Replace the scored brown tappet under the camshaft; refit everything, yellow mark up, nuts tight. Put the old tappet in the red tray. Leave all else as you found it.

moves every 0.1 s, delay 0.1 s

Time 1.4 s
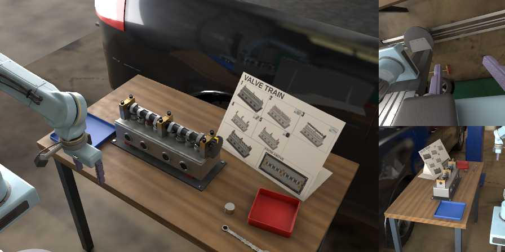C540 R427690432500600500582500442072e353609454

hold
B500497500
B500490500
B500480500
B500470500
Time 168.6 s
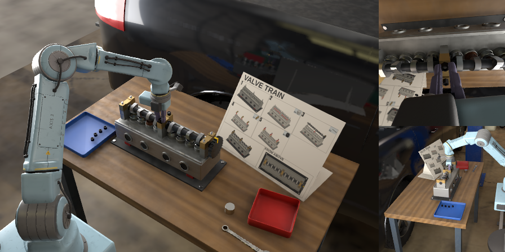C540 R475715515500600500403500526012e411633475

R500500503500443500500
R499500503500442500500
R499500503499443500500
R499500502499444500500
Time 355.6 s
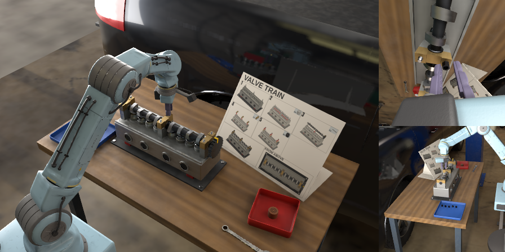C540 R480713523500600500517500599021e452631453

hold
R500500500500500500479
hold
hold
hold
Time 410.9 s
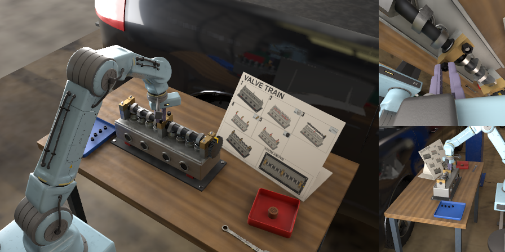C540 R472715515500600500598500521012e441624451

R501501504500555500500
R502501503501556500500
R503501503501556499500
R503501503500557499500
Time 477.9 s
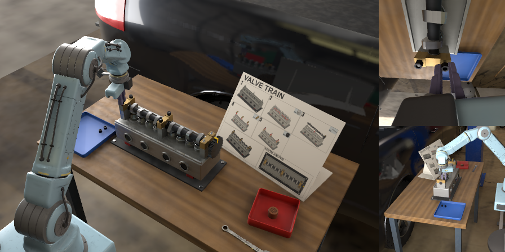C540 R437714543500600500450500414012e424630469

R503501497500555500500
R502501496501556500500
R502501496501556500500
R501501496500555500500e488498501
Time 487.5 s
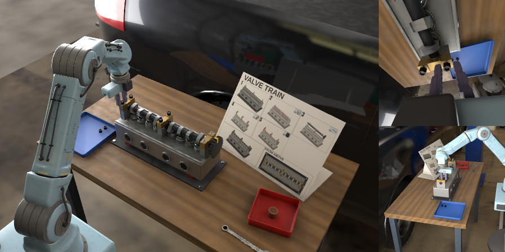C540 R437715544500600500455500411021e427631469

R495500501499444500500
R494500500499445500500
R495500499500445500500
R496500498500444500500
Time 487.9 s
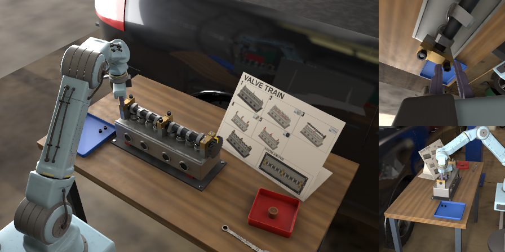C540 R435715544500600500526500403021e430632469

R497500498499445500500e515503497
R497500496499445500500
R497500495500445500500
R497500495500445500500
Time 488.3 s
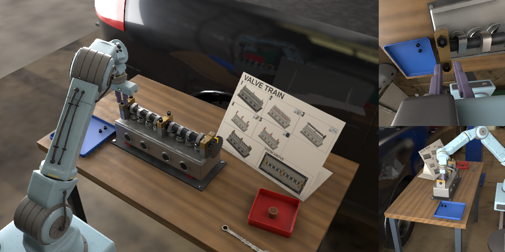C540 R434715542500600500593500464021e438633467

R499500495500445499500
R501500496500447500500e515504495
R502500495500448500500e517505496
R503501496499448500500
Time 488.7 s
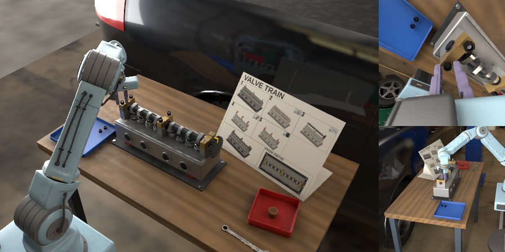C540 R434715541500600500594500535021e442633465

R502500496500448500500
R503500497500449500500e517507496
R505500497500449500500
R505500499500450500500
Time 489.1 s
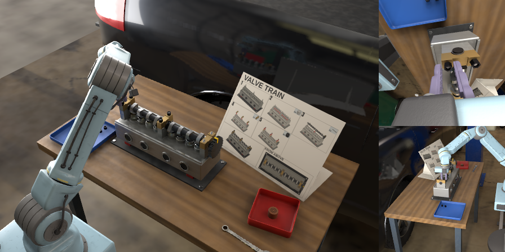C540 R435715539500600500542500591021e448636463

R504500500499453500500e512508500
R503500502499466500500e510508502
R501500504500481500500
R500500503500492500500
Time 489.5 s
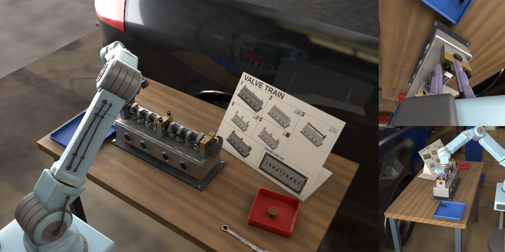C540 R437715539500600500485500599021e454639463

R500500501500498500500
hold
hold
R499500500500500500479
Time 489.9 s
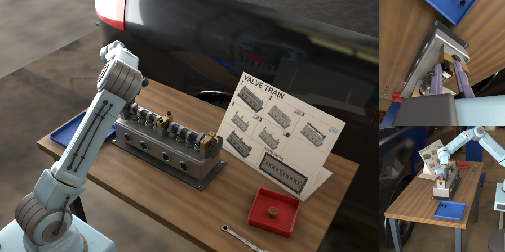C540 R437714540500600500480500598021e454640464

hold
R500500500
hold
hold
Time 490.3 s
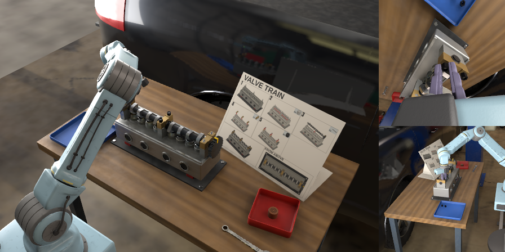C540 R436715540500600500480500598012e454640464

hold
R500500499500505500500
R499500499500524500500e486491499
R498500499500542500500
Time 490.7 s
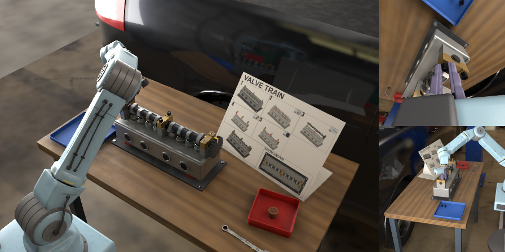C540 R436715540500600500487500599012e454639464

R498500499500551500500
R498500500500552500500
R498500500500553500500
R499500501500553500500
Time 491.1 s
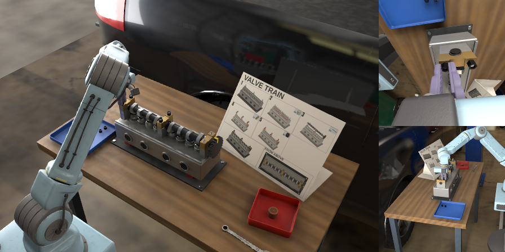C540 R435715540500600500558500582012e447635464

R499500501500553500500
R500500502500553500500e488495503
R500500502500555499500
R500500502500555499500
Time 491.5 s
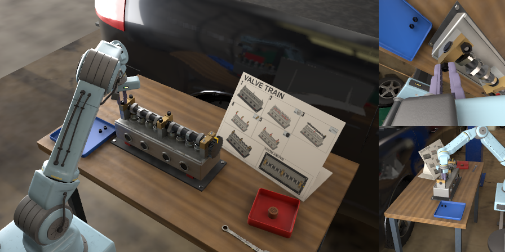C540 R435715541500600500599500516012e441633465

R501501502500555500500
R502501502500555500500e489498503
R502501502500554500500
R503501501500556500500
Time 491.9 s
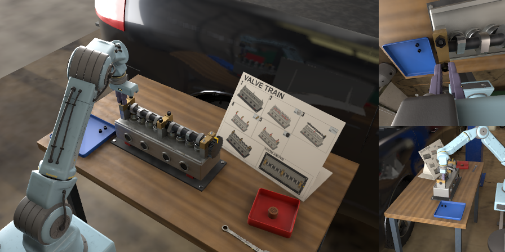C540 R435715543500600500579500438012e435632467

R503501501500556500500
R503501501500557500500
R504501500500557500500
R504501499500557500500e489499502
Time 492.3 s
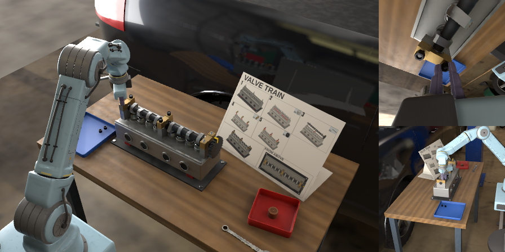C540 R436715543500600500506500400012e429631469

R504501499500557500500e490499501
R503501498501556500500
R503501498501556500500
R503501497500556500500
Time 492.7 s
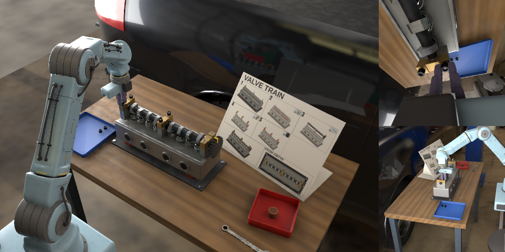C540 R437715543500600500421500438012e422630470

R502501497500549500500
R501501498500529500500
R501501499500509499500
hold
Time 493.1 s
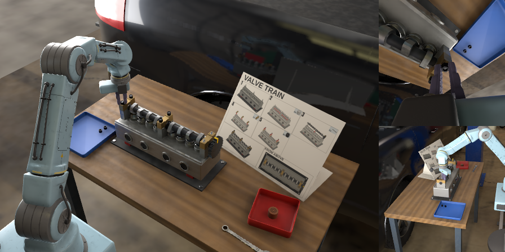C540 R438715542500600500402500479012e418629470

hold
R501501500500500500510
hold
hold
hold
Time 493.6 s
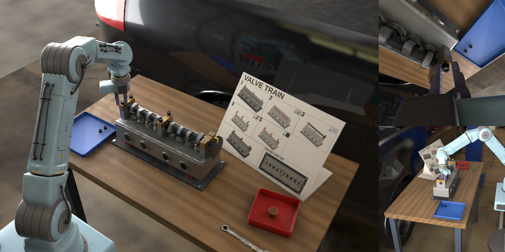C540 R438715542500600500402500480022e418630470

R500498500
R501493500
R500486501500495500500
R496481503500481500500
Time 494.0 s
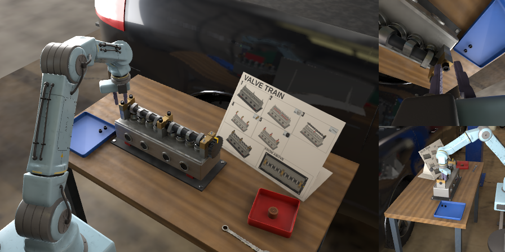C540 R438714542500600500402500480022e418629470

R488484507500467500500
R476499510500458499500
R466514513499454499500e500508510
R460523514499454500500
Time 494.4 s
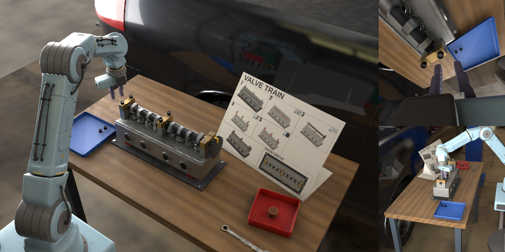C540 R433709545500600501420501440022e418629469

R461527514500454500500
R462531512500453500500
R468534509500454500500
R475537506500454500500
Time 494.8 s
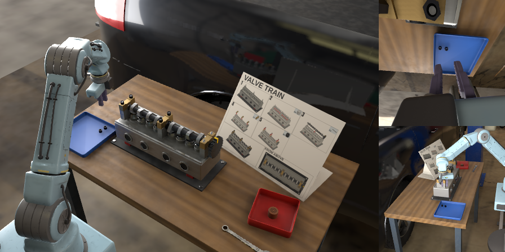C540 R416720550501600500479500402022e417635476

R480540504499453500500
R486544502499453500500e512523518
R492545499500455500500
R496541498500459500500
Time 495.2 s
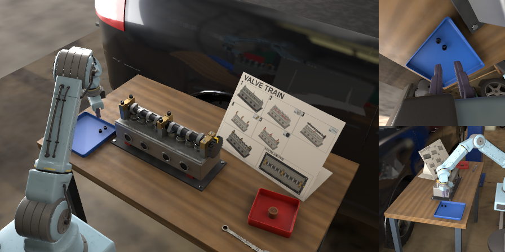C540 R406740552500600500555499416022e421646486

R497534498500468500500
R499525499500483500500
R500515499
hold
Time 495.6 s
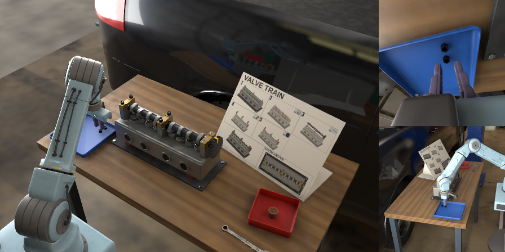C540 R405753552500600500582500443022e424652490

R500501500
hold
hold
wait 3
R500506500
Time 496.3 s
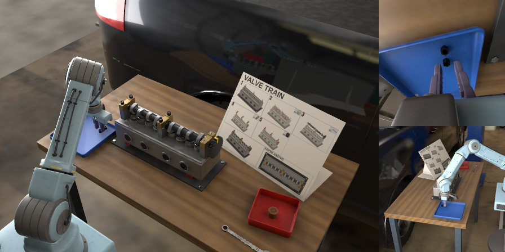C540 R405754552500600500582500442022e423652490

R501510500
R501508500
R502502499
R501500499
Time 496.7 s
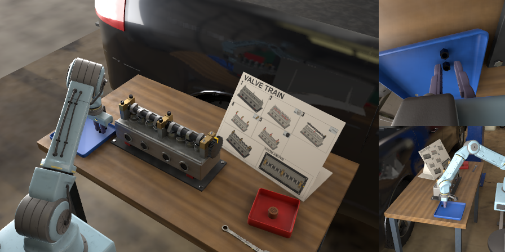C540 R406757552500600500582500442022e423654491

hold
hold
R500500500500500500478
hold
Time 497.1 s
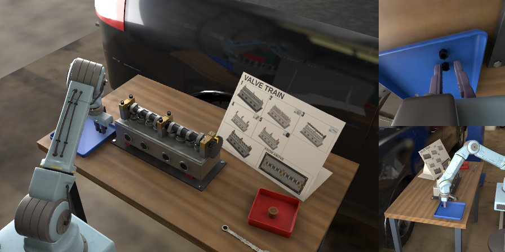C540 R406757551500600500582500442022e424654491

hold
hold
hold
hold
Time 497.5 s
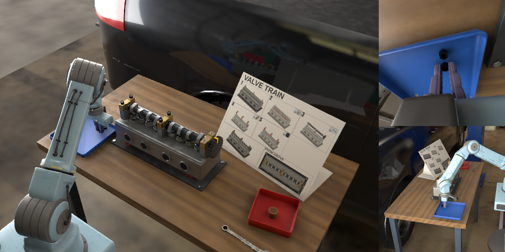C540 R406757551500600500582500442012e424654491

R500497500
R500491500
R500478499500497500500
R500462499500493500500
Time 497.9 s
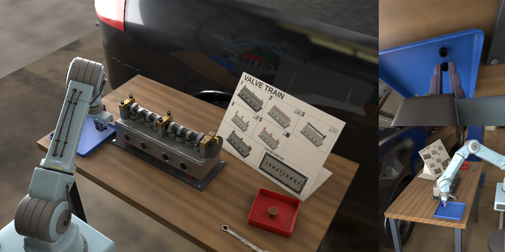C540 R406754551500600500582500443012e424653490

R500448499500489500500
R501442499500487500500e505475479
R505441497500485500500e507476477
R512442494499484500500
